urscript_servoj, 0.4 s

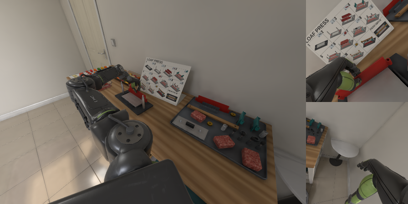R joints 155 72 -91 123 -68 107 -126, 279 -287 365, 0 0 -100, 100 0 0, 96, tips 15 -12 123, 21 106 124, 4 106 125, -13 107 122, -28 104 102. L joints 83 120 -92 64 124 -52 -45, 156 789 76, 5 3 -100, -92 -38 -5, 0, tips 15 -40 124, 24 -55 125, 7 -54 125, -10 -43 56, -22 -42 51. Torso joints 397. Base. Head 71 37. Camera 47 82 500, 26 75 -60, 94 -33 0
servoj([2.7075, 1.2645, -1.5833, 2.1498, -1.1863, 1.8654, -2.2003]) # right
rq_move(0) # right
set_thumb([0.015, -0.012, 0.123]) # right
set_index([0.021, 0.106, 0.124]) # right
set_middle([0.004, 0.106, 0.125]) # right
set_ring([-0.013, 0.107, 0.122]) # right
set_little([-0.028, 0.104, 0.102]) # right
servoj([1.4413, 2.0908, -1.6029, 1.1137, 2.1605, -0.9150, -0.7808]) # left
rq_move(255) # left
set_thumb([0.015, -0.040, 0.124]) # left
set_index([0.024, -0.055, 0.125]) # left
set_middle([0.007, -0.054, 0.125]) # left
set_ring([-0.010, -0.043, 0.056]) # left
set_little([-0.022, -0.042, 0.051]) # left
set_torso([0.397])
set_base([0.000, 0.000, 0.0000])
set_head([1.2369, 0.6495])

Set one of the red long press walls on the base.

servoj([2.7066, 1.2649, -1.5840, 2.1487, -1.1874, 1.8650, -2.2018]) # right
servoj([1.4909, 2.1393, -1.6240, 1.1710, 2.1704, -0.8616, -0.8105]) # left
set_thumb([0.016, -0.051, 0.120]) # left
set_index([0.023, -0.050, 0.124]) # left
set_middle([0.006, -0.048, 0.123]) # left
set_base([0.000, 0.000, 0.0002])
